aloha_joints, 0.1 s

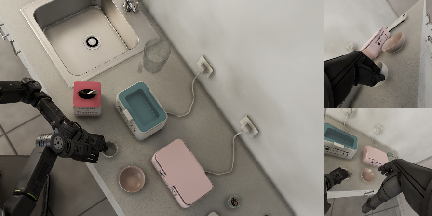R joints 141 17 -114 108 -82 67 -93, 469 9 327, 0 0 -100, 100 0 0, 81, tips 13 -10 103, 18 89 104, 3 90 105, -11 90 102, -24 88 86. L joints 24 28 -40 117 5 -67 38, 540 85 53, 34 -8 -94, -91 22 -35, 0, tips 15 -35 104, 15 -47 105, 5 -42 104, -8 -34 48, -18 -34 44. Torso joints 837. Camera 532 -325 1793, 15 33 -93, 99 -1 16
[0.419, 0.481, -0.695, 2.039, 0.090, -1.166, 0.659, 0.00, 0.015, -0.035, 0.104, 0.015, -0.047, 0.105, 0.005, -0.042, 0.104, -0.008, -0.034, 0.048, -0.018, -0.034, 0.044, 2.467, 0.290, -1.987, 1.881, -1.434, 1.177, -1.628, 1.00, 0.013, -0.010, 0.103, 0.018, 0.089, 0.104, 0.003, 0.090, 0.105, -0.011, 0.090, 0.102, -0.024, 0.088, 0.086, 0.837]

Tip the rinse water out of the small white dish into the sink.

[0.494, 0.554, -0.651, 2.137, 0.242, -1.250, 0.622, 0.00, 0.017, -0.067, 0.084, 0.015, -0.027, 0.095, 0.004, -0.028, 0.096, -0.008, -0.035, 0.047, -0.018, -0.035, 0.043, 2.477, 0.320, -1.989, 1.894, -1.430, 1.182, -1.648, 1.00, 0.013, -0.010, 0.103, 0.018, 0.089, 0.104, 0.003, 0.090, 0.105, -0.011, 0.090, 0.102, -0.024, 0.088, 0.086, 0.837]
